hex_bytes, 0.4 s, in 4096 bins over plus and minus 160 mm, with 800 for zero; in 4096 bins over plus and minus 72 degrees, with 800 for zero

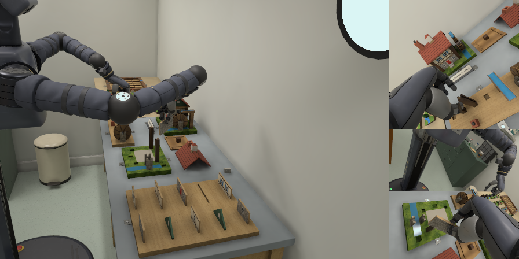R -86 442 1126, -5 100 2, -89 -6 44, 0, tips 15 39 124, 16 55 126, 6 44 68, -10 41 61, -22 40 55. L -327 496 1478, 1 100 0, -96 0 -29, 17, tips 15 -25 125, 15 -69 126, 7 -44 74, -10 -40 66, -21 -39 60. Base. Camera 1499, 2 39 92, 100 -6 0

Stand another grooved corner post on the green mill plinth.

6D5A4C89280282C4A2FF88017EF80B8027F08028008008008008008008008008007E08048798028097F8D4A800800800800800800800800800800800800800800800800800800
